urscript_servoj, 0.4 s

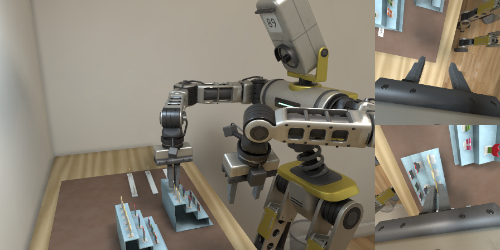R joints 92 17 -93 79 -88 87 -20, 498 -50 134, 0 0 -100, 99 -16 0, 7. L joints 112 57 -106 94 -60 85 -65, 444 243 220, -9 -33 -94, -98 18 3, 52. Torso joints 431. Base. Camera 856 816 605, -41 -86 -29, -90 43 -2
servoj([1.6043, 0.3039, -1.6295, 1.3710, -1.5329, 1.5262, -0.3478]) # right
rq_move(240) # right
servoj([1.9468, 0.9995, -1.8503, 1.6419, -1.0388, 1.4762, -1.1419]) # left
rq_move(134) # left
set_torso([0.431])
set_base([0.000, 0.000, 0.0000])

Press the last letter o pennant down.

servoj([1.6321, 0.3128, -1.6119, 1.3972, -1.5126, 1.5553, -0.3303]) # right
rq_move(236) # right
